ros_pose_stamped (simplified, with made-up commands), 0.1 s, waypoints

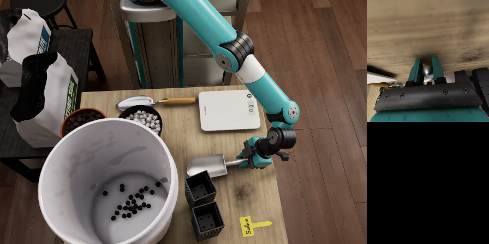R 660 193 20, 6 -46 -88, 99 11 0, 22. Camera 1023 -28 1048, -46 2 -89, 5 100 -1
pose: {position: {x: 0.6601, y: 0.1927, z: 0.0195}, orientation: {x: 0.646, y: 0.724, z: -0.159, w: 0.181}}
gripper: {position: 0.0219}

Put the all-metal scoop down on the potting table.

pose: {position: {x: 0.6592, y: 0.1915, z: 0.0201}, orientation: {x: 0.647, y: 0.723, z: -0.159, w: 0.182}}
gripper: {position: 0.0008}
